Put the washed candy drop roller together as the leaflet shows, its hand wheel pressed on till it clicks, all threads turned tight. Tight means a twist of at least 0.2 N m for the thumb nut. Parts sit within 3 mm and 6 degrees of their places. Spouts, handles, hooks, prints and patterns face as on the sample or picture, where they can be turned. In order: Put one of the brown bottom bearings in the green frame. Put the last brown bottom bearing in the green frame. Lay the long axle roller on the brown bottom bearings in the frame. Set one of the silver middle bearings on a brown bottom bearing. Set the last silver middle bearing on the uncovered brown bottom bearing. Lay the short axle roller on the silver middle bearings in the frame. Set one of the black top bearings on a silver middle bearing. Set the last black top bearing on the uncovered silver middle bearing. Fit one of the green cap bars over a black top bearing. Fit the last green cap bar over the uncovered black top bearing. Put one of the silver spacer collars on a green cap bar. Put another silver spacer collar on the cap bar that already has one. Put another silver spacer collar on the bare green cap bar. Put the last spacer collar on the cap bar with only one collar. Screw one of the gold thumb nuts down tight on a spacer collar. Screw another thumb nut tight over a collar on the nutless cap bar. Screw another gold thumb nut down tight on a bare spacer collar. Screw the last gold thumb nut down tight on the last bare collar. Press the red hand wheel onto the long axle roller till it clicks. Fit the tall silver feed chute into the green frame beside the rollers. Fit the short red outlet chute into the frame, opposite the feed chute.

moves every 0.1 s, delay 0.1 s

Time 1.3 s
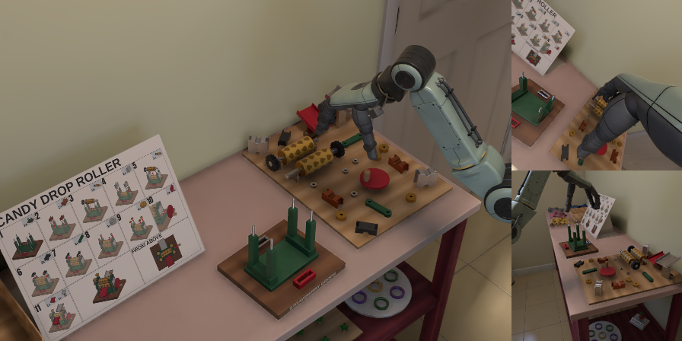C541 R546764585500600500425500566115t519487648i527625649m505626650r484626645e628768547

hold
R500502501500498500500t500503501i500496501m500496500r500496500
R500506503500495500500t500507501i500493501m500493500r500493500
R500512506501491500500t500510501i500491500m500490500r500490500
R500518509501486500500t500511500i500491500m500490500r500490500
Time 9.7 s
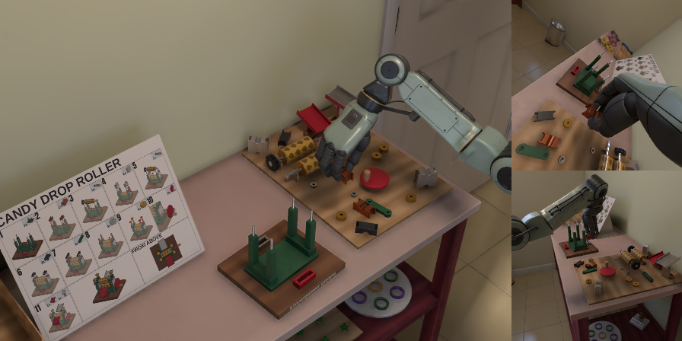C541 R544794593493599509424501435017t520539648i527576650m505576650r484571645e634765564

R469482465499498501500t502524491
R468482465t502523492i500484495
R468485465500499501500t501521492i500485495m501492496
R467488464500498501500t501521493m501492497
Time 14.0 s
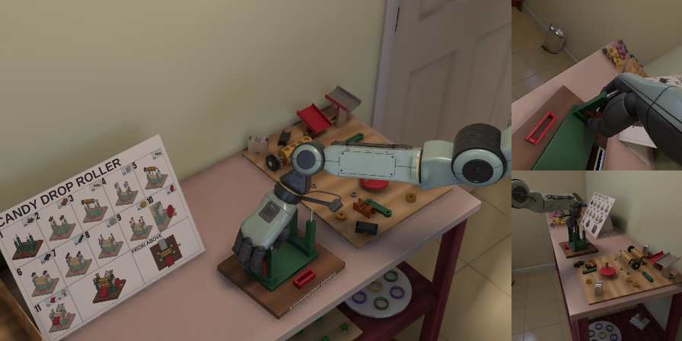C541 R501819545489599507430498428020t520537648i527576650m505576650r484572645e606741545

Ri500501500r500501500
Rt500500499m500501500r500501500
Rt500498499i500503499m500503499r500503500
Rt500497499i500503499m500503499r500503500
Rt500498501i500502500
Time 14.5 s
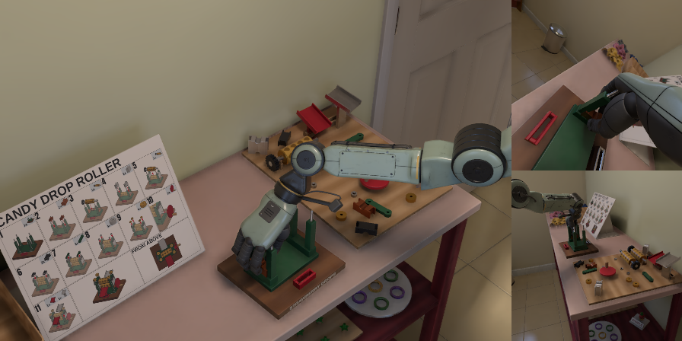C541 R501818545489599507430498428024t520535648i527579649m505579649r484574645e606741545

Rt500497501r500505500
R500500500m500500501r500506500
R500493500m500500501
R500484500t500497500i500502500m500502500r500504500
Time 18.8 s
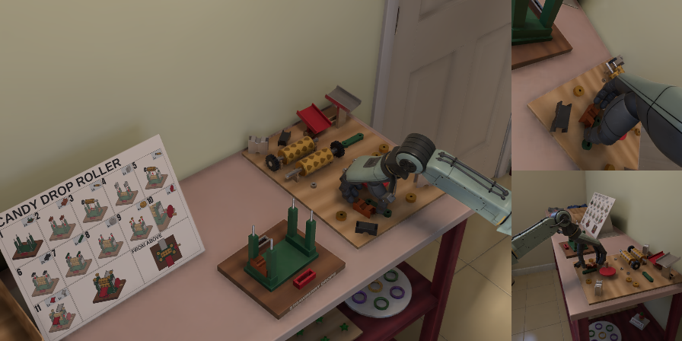C541 R564828602514598515419503559059t519517648i527596650m505596650r484596645e658788540

hold
hold
R500500500t500503500i500498500m500498500r500498500
Rt500506500i500495500m500495500r500495500
Rt500509500i500492500m500492500r500492500
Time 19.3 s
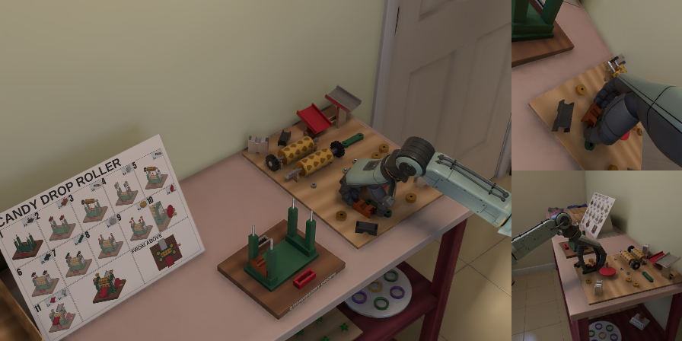C541 R564829602514598515419502559057t519518648i527595650m505595650r484595645e658788540

Rt500511500i500490500m500490500r500490500
Rt500498500i500501500m500489500r500489500
Rt501500500i500501500m500501500r500496500
Rt501509498i500494499m500499499r500499500
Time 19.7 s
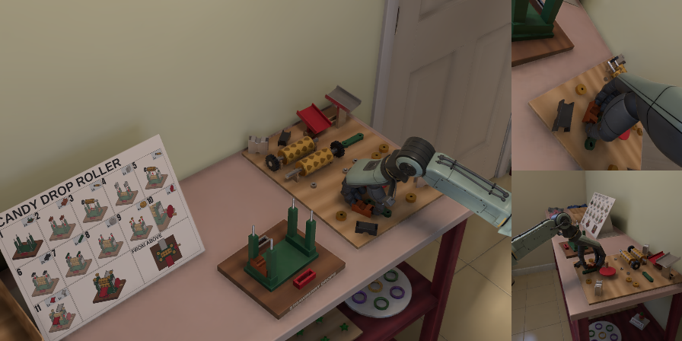C541 R564829602514598515419502559042t519524649i527589650m505583650r484583645e658788540

Rt501519496i500487498m501498498r500499500
Rt499499500i500501500m500499500
Ri500503500m500497501r500496500
hold
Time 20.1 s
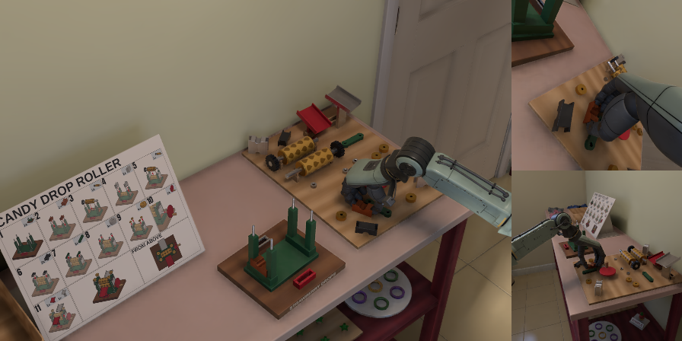C541 R564829602514598515419502559036t519529648i527587650m505583649r484582645e658788540

Rt500497501m500496501
Rt501506500i500497500m500500499r500501500
Rt500502500i500500501m500499500r499500500
Rt500504500i500497500m500499500r499500500
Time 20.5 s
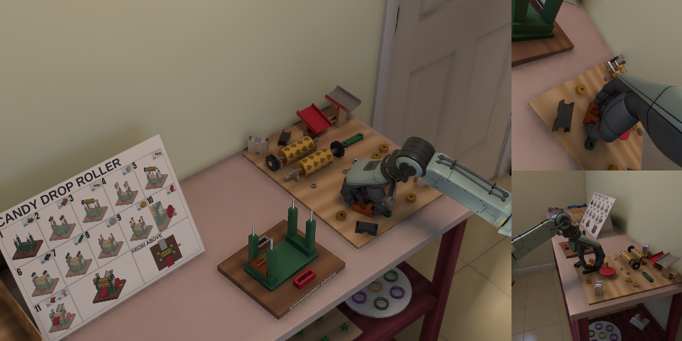C541 R564829602514598515419502559036t519528648i527587650m505580649r484580645e658788540

Rt500504500i500495500r500499500
hold
Ri500498500m500499500r501498500
Rt501510498i500495499m500497499r500498500
Rt502517496i500491498m500495499
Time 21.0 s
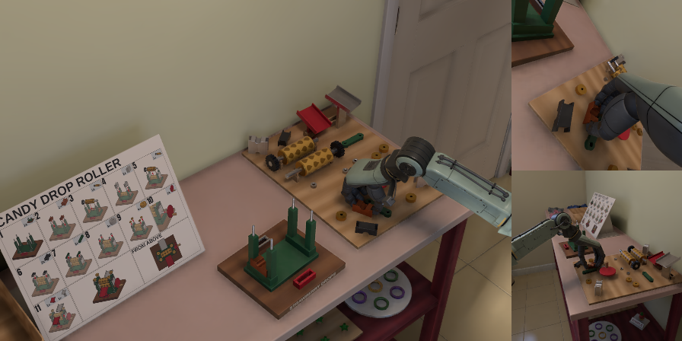C541 R564829602514598515419502559033t519530649i527585650m505579650r484578645e658788540

R499500501t502518495i500490497m500496498
R495500503500502499500t501518495i499487497m500495499r500499500
R490499505500503499500i499485497m500497499r500498500
R487500505499503500500t502515496
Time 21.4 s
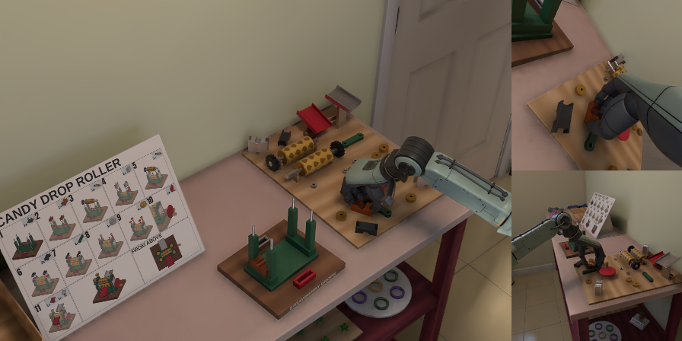C541 R563829603515598515420503561026t519534648i528586650m505573648r484577645e655786541

R486500506500504500500
R486500507500504500500
R486499507500504500500
R487500507500504500500
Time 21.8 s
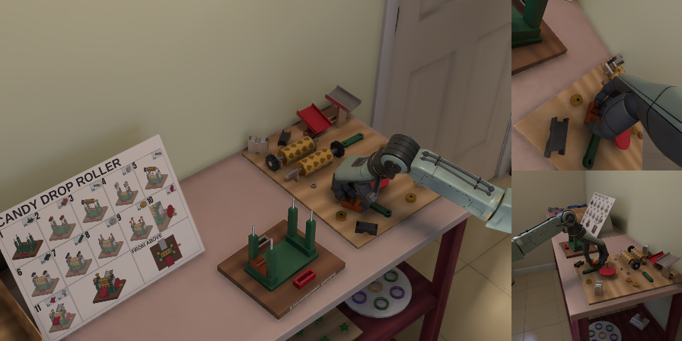C541 R557829606516598514424503565026t519534648i528586650m505573648r484575645e649783544

R486501507500503500500
R487500506500503501500
R489500505501503501500
R494500503501502500500
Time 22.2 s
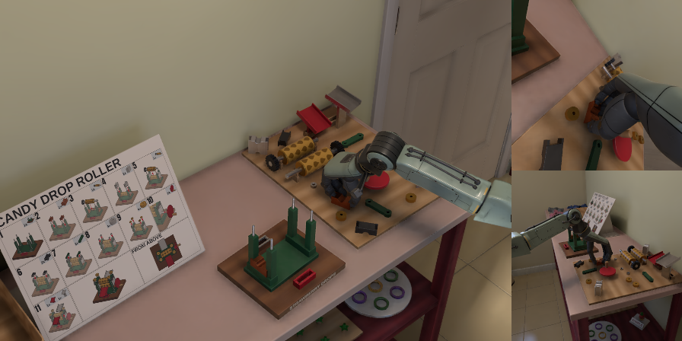C541 R551829608516598513428503569026t519534648i528586650m505573648r484575645e643779546

Rt503516496m501500500
hold
hold
Rt501508498i499492498
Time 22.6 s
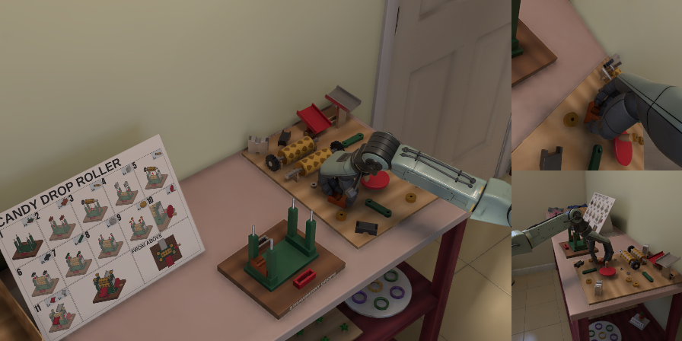C541 R550829609516598513428503570026t519534648i528586650m506573648r484575645e642779546

Rt499500500i500499500m499500500
Rt500499500i500501500r500501500
Rm500501500
Rt500499500i500501500m500502500r500502500
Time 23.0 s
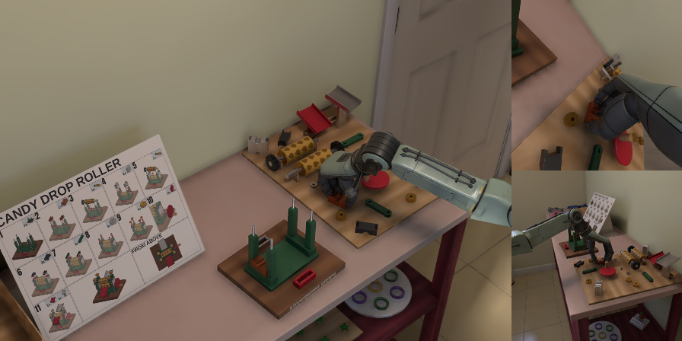C541 R550829609517598513428503570029t519532648i528588650m505573648r484576645e643779546

R499500500i500501500m500502500r500502500
Rt500495500i500505500m500507500r500506500
Rt500490500i500509500m500515501r500512500
Rt501485500i499512499m501518501r500513500
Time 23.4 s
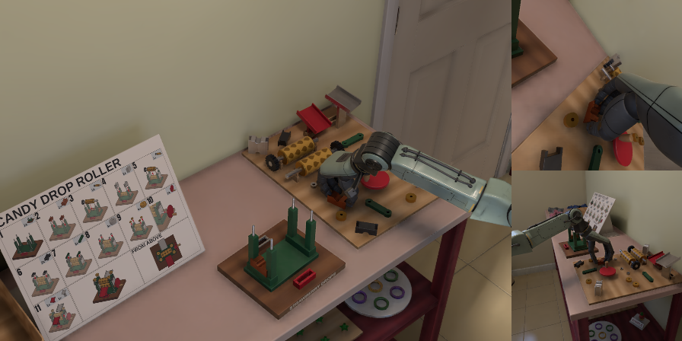C541 R550829609517598513428503570041t519527648i528593650m505582649r484583645e642779547

Ri499510499m500516501r500513500
Rt500494501i500504500m500508501
Rt500499500i500499500m500502500
R500496500i500496500
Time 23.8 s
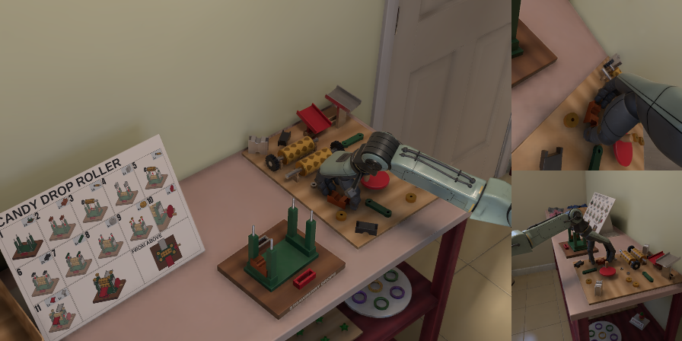C541 R550829609517598513428503570063t519516649i527601650m505596650r484595645e642779547

R500489500i500496500r500501500
R500484500499497500500t500505500m500497500r500496500
R500482500499492500500t500508500i500496500m500494500r500493500
R501486500499486500500t500511500i500493500m500491500r500490500
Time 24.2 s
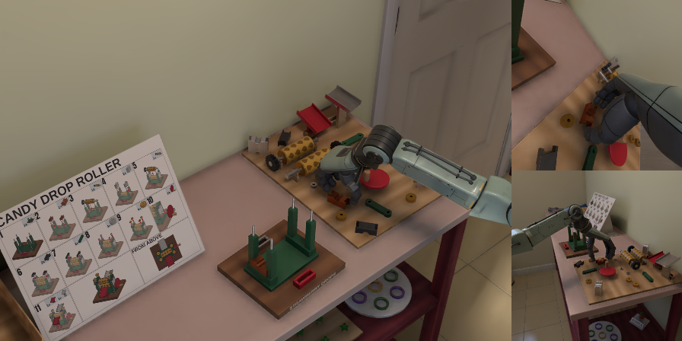C541 R549823609516598513424503565054t519521648i527596650m505593649r484592645e642778547

R501493500499479500500t500510500i500490500m500489500r500490500
R501498501499476500500t500503500i500489500m500496500r500495500
R501499501498475501500t500502500i500495500m500496500r500496500
R501499500498474501500t500502500i500495500m500497500
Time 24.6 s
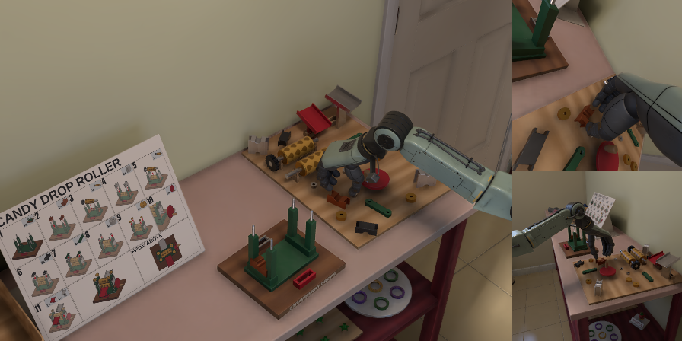C541 R550821609510598516406504535037t520528648i527585650m505584650r484583645e646780550

R501498500498474500500i500496500
R501498501498474500500t500503500m500499500
R500498501498474501500t500499500i500499500
R500498501498475500500t500503500i500498500m500499500
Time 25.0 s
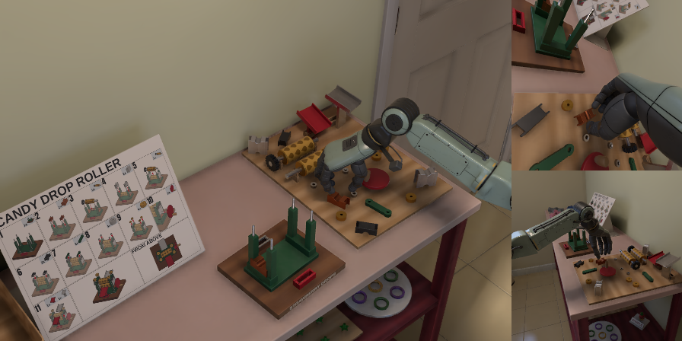C541 R549820609502598517400503495031t520531648i527581650m505581649r484582645e646778556

R501498501498475500500t500500501i500501500m500500501
R501498501497474500500t500501500i500501500
R501499501497474500500t500499500i500501500
R500498501498475500500
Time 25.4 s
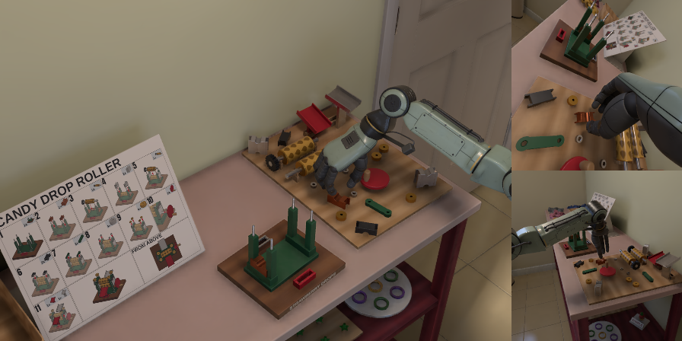C541 R549819609496599514410503456031t520531649i527581650m505582650r484582645e642771565

R500498501498475500500m500500499
R501498501498475500500
R501499501498476500500
R500502501499481500500
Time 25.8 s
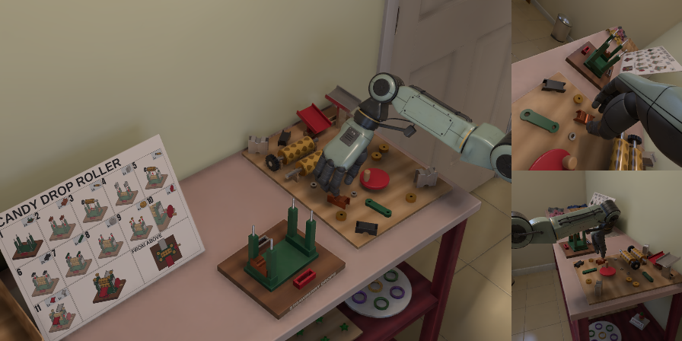C541 R549818609491599509433501425031t520531649i527581650m505581649r484582645e635760574

R500506501499488500500
R500506500499493500500
R500503500
hold
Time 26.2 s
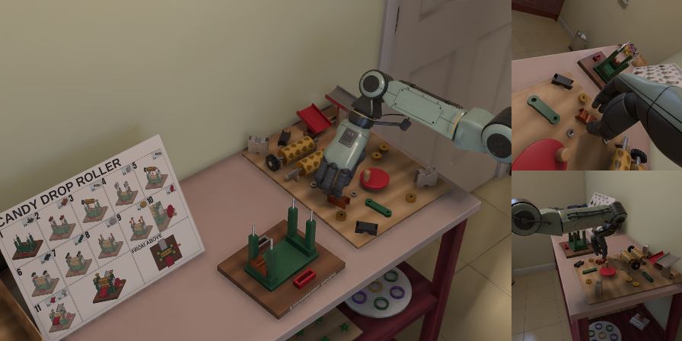C541 R549820609490599506444500417031t520531649i527581650m505581649r484582645e632754577

hold
hold
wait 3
R499505499501502500500
R499511499501503500500
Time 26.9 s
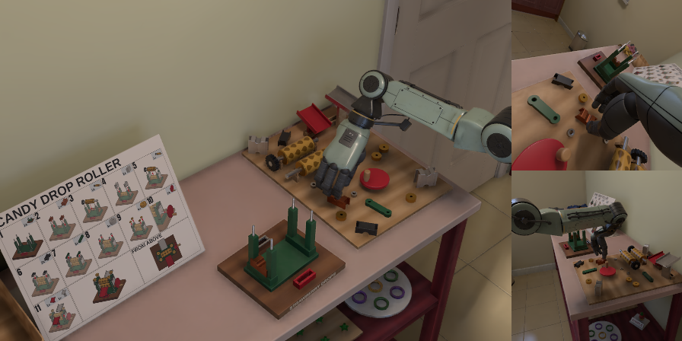C541 R549821609490599507443500418031t520531649i527581650m505581649r484582645e632755577

R499513499
R499513500
R500512500
R501510500
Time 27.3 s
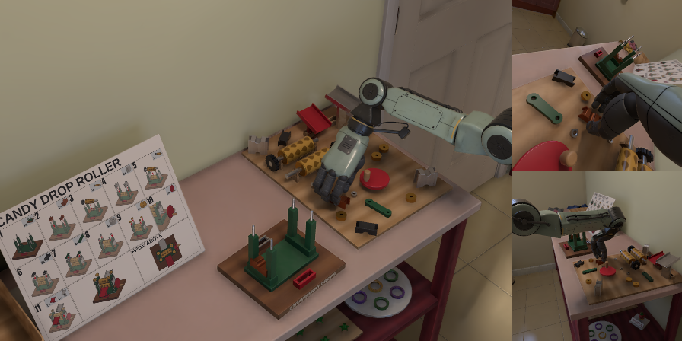C541 R549827609491599507441501419031t520531649i527581650m505581649r484582645e631754577

R500506500
R500502500
hold
Rt500502500i500498500m500499500r500498500
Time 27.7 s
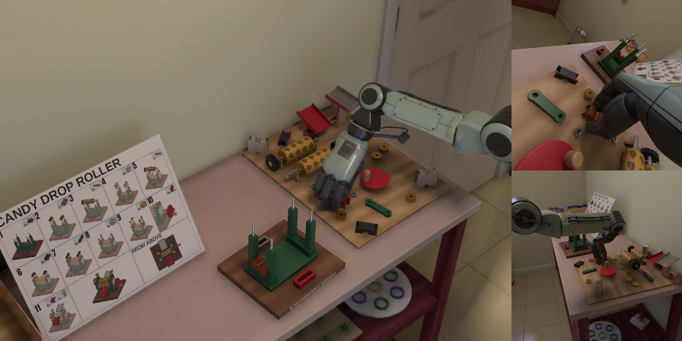C541 R549829609490599508441501419031t520531649i527581650m505581649r484582645e631753577

R500500500500501500500t500505500i500495500m500496500r500495500
Rt500505500r500495500
Rt500505500i500495500m500496500r500495500
Rt500504500i500496500m500496500
Rt500506499i500497499m500499500r500496500
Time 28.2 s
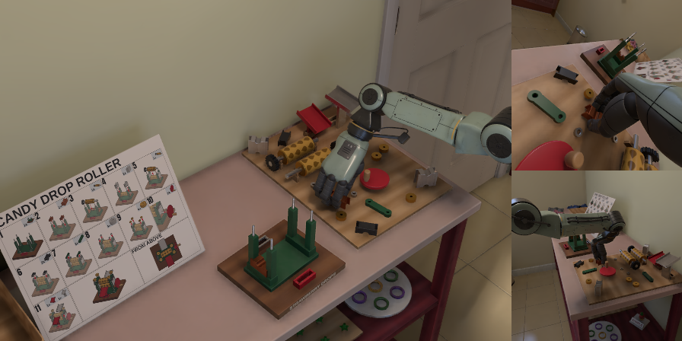C541 R549829609491599508440501420022t520536649i527576650m505577650r484576645e631754577

Rt502521493i500489496m500496498
Rt504533486i499482493m500492496
R500499500t503530488i499483494
R500494500i499481493m500490496r500499500
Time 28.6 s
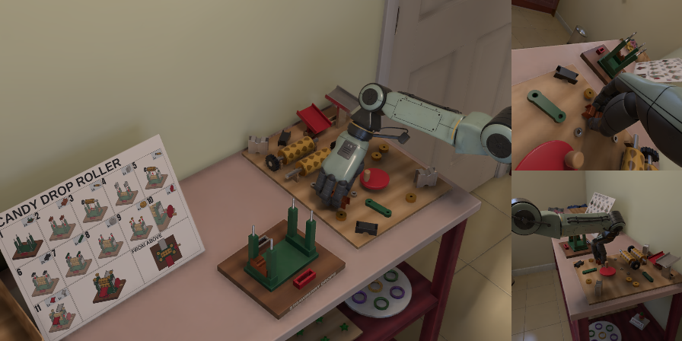C541 R549829609491599508440501420017t520540648i527576650m505577649r484572645e632754577

R500488499t503528489i500479493m501489496
R498479496r500499500
R495472492t502526490i500481494m501490497
R488468481500502500500t502525491i499482494m500491497
